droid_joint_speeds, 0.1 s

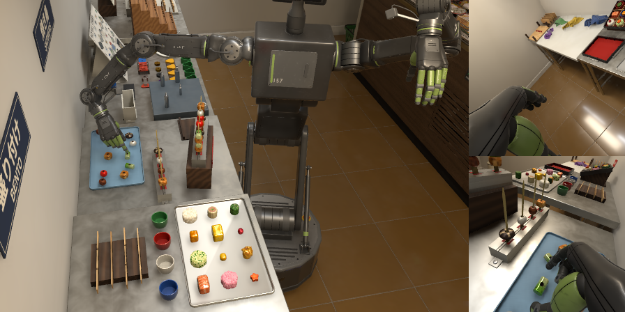R joints 20 95 -91 52 11 74 77, 168 -625 61, -15 39 -91, 94 35 0, 38, tips 15 11 124, 15 84 126, 7 43 74, -10 40 66, -22 39 59. L joints 132 51 -87 85 93 -97 34, 482 289 553, 0 0 -100, -100 0 0, 96, tips 15 12 123, 21 -106 124, 4 -106 125, -13 -107 122, -28 -104 102. Torso joints 464. Base. Camera 1566 -160 1161, -78 -2 -63, -5 100 3

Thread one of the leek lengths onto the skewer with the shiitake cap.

[-0.07, -0.04, -0.15, 0.18, 0.47, -0.36, 0.00, 0.68, 0.000, 0.000, 0.000, 0.000, 0.000, 0.000, 0.000, 0.000, 0.000, 0.000, 0.000, 0.000, 0.000, 0.000, 0.000, 0.00, 0.00, 0.00, 0.00, 0.00, 0.00, 0.00, 0.00, 0.000, 0.000, 0.000, 0.000, 0.000, 0.000, 0.000, 0.000, 0.000, 0.000, 0.000, 0.000, 0.000, 0.000, 0.000, 0.000, 0.000, 0.000, 0.00]
